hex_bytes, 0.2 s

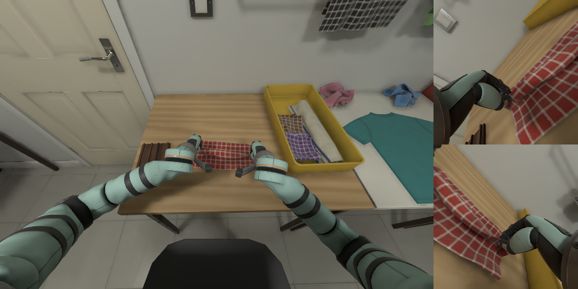R 139 512 325, 3 96 26, 9 -26 96, 0, tips 15 38 103, 18 47 105, 4 42 103. L -73 511 353, 3 96 27, -11 27 -96, 0, tips 11 -41 101, 19 -46 105, 3 -46 105. Base. Head 0 46. Camera 550, 0 81 59, 100 0 0

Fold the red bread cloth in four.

7FD8898178218097FCFFF80080080080080080080080080080276F8287C780B7FEFFF800800800800800800800800800800800800800800
